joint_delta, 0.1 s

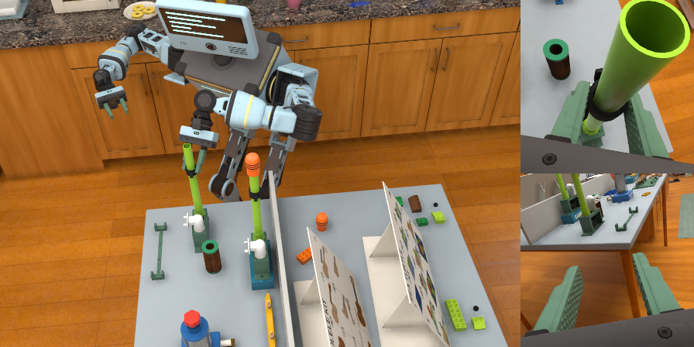R joints 140 116 -115 129 -18 42 -88, 382 -338 159, 54 83 -9, 84 -55 1, 48. L joints 147 37 -88 107 -112 91 78, 599 173 286, 72 12 -68, 17 -99 0, 34. Torso joints 333. Base. Camera 1553 1040 1514, -59 -38 -71, -50 86 -5

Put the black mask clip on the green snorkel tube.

L500499501497504501498519 B500500500
